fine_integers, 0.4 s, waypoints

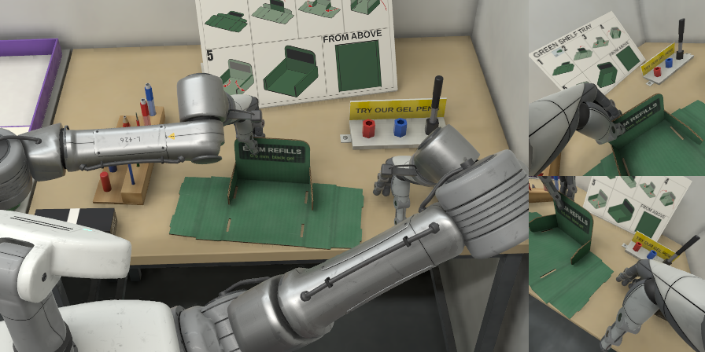R 385 -582 41, -9 21 -97, 98 -15 -12, 104, tips 9 -10 133, 25 112 135, 7 112 135, -12 113 131. L 564 -372 95, -6 -18 -98, -89 45 -2, 0, tips 18 -45 134, 25 -58 135, 7 -57 135, -12 -55 131. Base. Camera -530 -152 1107, 70 -15 -70, -24 -97 -3
38450,-58155,4077,-22215,-18916,-987,10370,875,-1007,13301,2490,11231,13472,673,11236,13506,-1176,11304,13146,56430,-37250,9480,15607,-25452,1821,0,1760,-4453,13360,2488,-5764,13524,697,-5660,13451,-1187,-5484,13133,0,0,0

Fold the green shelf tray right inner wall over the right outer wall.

38710,-57887,3027,-22211,-18910,-985,10370,876,-993,13308,2483,11237,13543,595,11199,13543,-1168,11257,13143,58043,-37928,9908,15614,-25437,1687,0,2255,-8133,11272,2000,-3563,12379,554,-4688,12948,-1118,-4781,12830,9,0,2
